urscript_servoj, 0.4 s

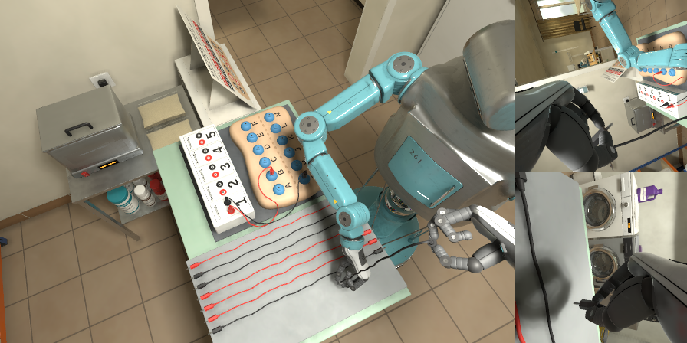R joints 79 13 -91 94 43 -42 -14, 510 108 915, 60 7 -79, -11 99 1, 1, tips 15 34 124, 16 57 125, 7 44 73. L joints 100 29 -22 91 101 -94 -70, 475 127 1385, 73 -43 -54, 51 86 0, 2, tips 18 -33 107, 19 -55 107, 7 -45 63. Torso joints 304. Base. Camera 757 87 1896, -22 -39 -89, -83 56 -3
servoj([1.3754, 0.2250, -1.5895, 1.6417, 0.7489, -0.7244, -0.2367]) # right
rq_move(252) # right
set_thumb([0.015, 0.034, 0.124]) # right
set_index([0.016, 0.057, 0.125]) # right
set_middle([0.007, 0.044, 0.073]) # right
servoj([1.7431, 0.5089, -0.3880, 1.5939, 1.7692, -1.6396, -1.2172]) # left
rq_move(249) # left
set_thumb([0.018, -0.033, 0.107]) # left
set_index([0.019, -0.055, 0.107]) # left
set_middle([0.007, -0.045, 0.063]) # left
set_torso([0.304])
set_base([0.000, 0.000, 0.0000])

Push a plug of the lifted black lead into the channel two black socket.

servoj([1.3827, 0.2311, -1.5863, 1.6525, 0.7562, -0.7306, -0.2367]) # right
rq_move(255) # right
set_thumb([0.017, 0.054, 0.117]) # right
set_index([0.020, 0.037, 0.117]) # right
set_middle([0.007, 0.044, 0.069]) # right
rq_move(255) # left
set_thumb([0.019, -0.045, 0.100]) # left
set_index([0.021, -0.045, 0.100]) # left
set_base([0.000, 0.000, 0.0002])
